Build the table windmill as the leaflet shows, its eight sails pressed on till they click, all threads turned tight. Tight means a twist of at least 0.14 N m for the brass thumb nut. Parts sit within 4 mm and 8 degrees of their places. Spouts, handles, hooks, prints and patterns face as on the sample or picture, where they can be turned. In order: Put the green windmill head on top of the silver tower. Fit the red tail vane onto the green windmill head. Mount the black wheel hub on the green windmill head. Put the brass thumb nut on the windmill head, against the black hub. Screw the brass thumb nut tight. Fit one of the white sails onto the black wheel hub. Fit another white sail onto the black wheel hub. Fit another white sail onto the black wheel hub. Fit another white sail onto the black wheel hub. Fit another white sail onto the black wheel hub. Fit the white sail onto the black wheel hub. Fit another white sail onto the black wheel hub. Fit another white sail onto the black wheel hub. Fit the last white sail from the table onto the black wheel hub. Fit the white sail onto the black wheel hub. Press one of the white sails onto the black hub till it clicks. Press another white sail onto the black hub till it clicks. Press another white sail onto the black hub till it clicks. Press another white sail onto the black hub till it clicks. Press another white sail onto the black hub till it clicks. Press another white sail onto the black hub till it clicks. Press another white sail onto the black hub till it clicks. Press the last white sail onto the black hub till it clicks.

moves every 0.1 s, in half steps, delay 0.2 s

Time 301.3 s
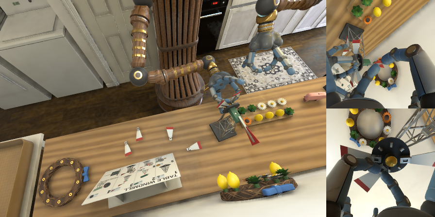C562 R572669346528500404596504528007t500487663i638500662m500514664r360500662e451664391 L609649374512577437597503523013t500516663i646500657m500484663r354500658e685619474

hold
hold
hold
hold
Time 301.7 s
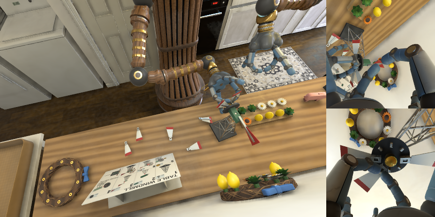C562 R572669346528500404596504528007t500487663i638500662m500514664r360500662e451664391 L609650374512577437597503523013t500516663i646500657m500484663r354500658e685619474

hold
hold
hold
R495498504
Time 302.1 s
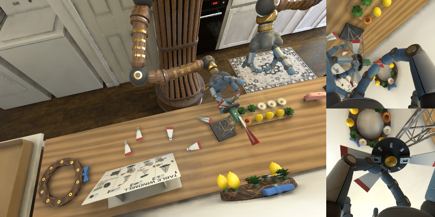C562 R572669346528500404596505528007t500487663i638500662m500514664r360500662e451664391 L609650374512577437597503523013t500516663i646500657m500484663r354500658e685619474

R493498509
R493498514e501498497
R493498516
R494496511
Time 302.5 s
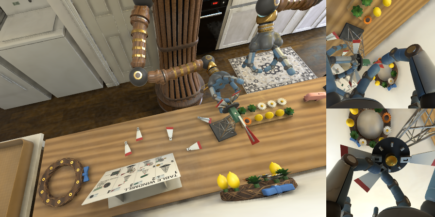C562 R572670347528500404596504528007t500487663i638500662m500514663r360500662e450664392 L609650374512577437597503523013t500516663i646500657m500484663r354500658e685619474

hold
hold
hold
hold
hold
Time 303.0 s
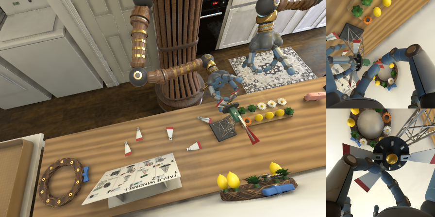C562 R571669349528500404596504528007t500487663i638500662m500514663r360500662e450664391 L609650374512577437597503523013t500516663i646500657m500484663r354500658e685619474

R497500503
R495500504
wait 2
R498498501
hold
